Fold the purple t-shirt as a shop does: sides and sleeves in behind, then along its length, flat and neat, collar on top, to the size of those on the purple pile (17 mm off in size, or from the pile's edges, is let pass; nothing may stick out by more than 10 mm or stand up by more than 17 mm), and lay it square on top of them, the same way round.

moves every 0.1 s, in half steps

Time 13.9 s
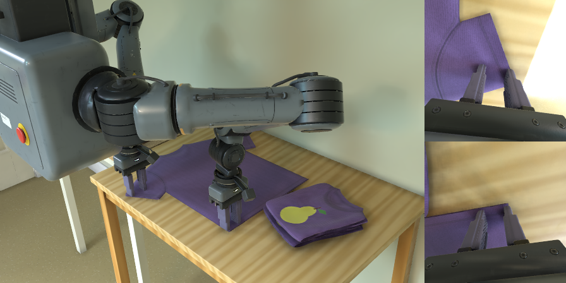C528 R500693494500600500426501432026e540588444 L432693538500600500426500433032e429581598

L500504500500500498504
hold
L498504500500500500500
R500506500500500502496 L500504500500500500495
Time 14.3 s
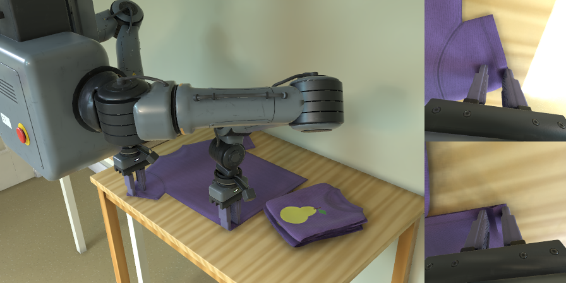C528 R500693494500600500426501432023e540588444 L432693538500600500426500433026e429582599

R502506500 L500504502
R502504500500500500495 L502504504500500500490
R504504502 L504504506
R502504502500500502496 L506504506500500500490
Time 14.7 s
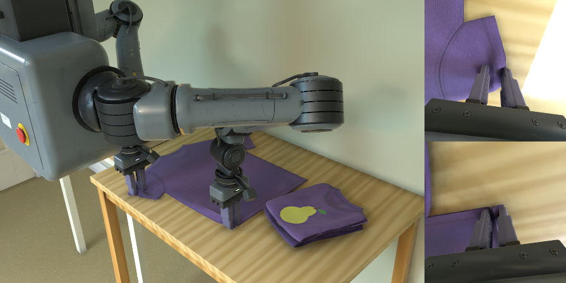C528 R500693495500600501426501432015e540588444 L433693538500600500426500433017e428581599

R504506504 L504504504500500500494
R504506504500500500496 L504504504502500500492
R504504504 L506504506
R504504502 L506504506
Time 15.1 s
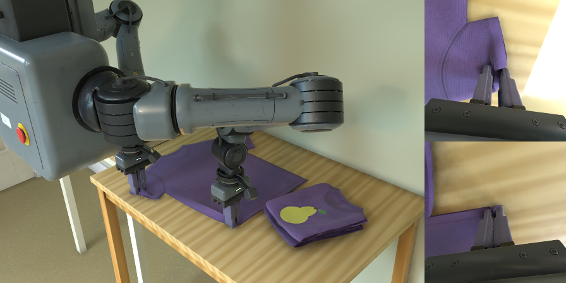C528 R501693495500600500426500432006e540587444 L434693539500600500426500433010e428581599

R506504504 L506504506500498500495
R506504504 L506504506
R504504504
hold
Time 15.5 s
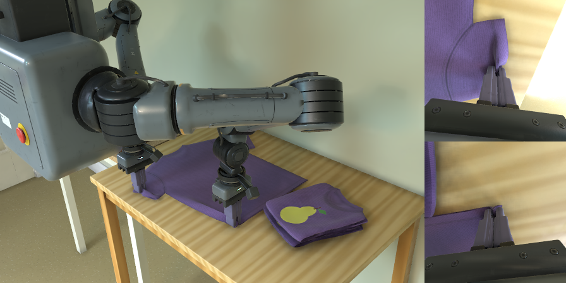C528 R502693496500600500426500432006e540587444 L435693540500600500426500432004e428581600

hold
L502504502500500500490
hold
hold
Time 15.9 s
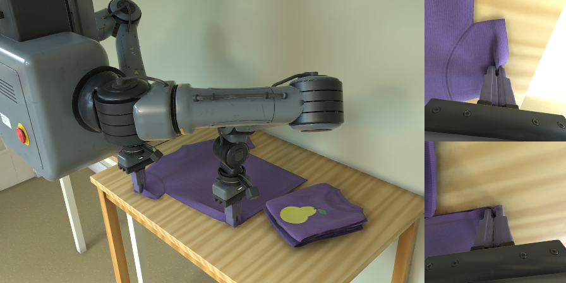C528 R502693496500600500426500432006e540587444 L435693540500600499426499432004e427581600

hold
R500502502498500500500 L500496502
R502500502496500502500 L500490502
R502496502496500504500 L500484502498500502500
R500494500496500504500 L502478502
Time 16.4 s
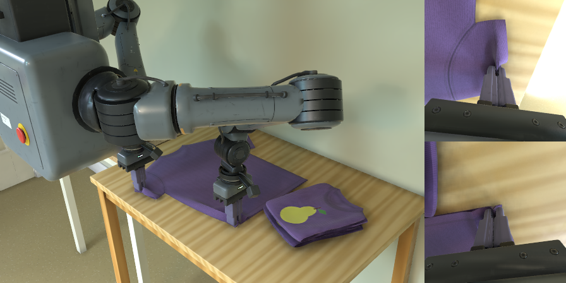C528 R502693496499600498426498432005e540587445 L435691540499600499426499432004e427579601

R500492500496500504500 L506474504498500502500
R502490502496500504500 L506472506496500504500
R504488504496500506500 L508470508496500506500
R504488504496500506500 L512468510496500504500
